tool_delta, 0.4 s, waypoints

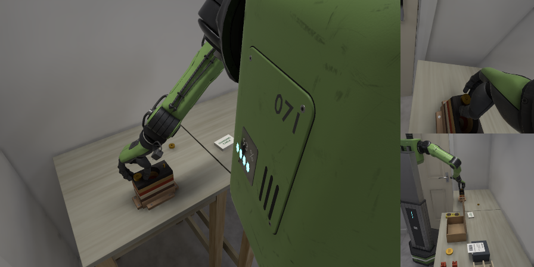R -200 562 506, 2 100 1, -99 2 12, 32, tips 15 23 124, 24 71 125, 6 71 125, -10 40 66. Base. Camera 686, -1 62 78, 100 2 0

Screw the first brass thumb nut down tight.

R499501500496500434491t500507500i500496500m500496500r500500498 B500500500
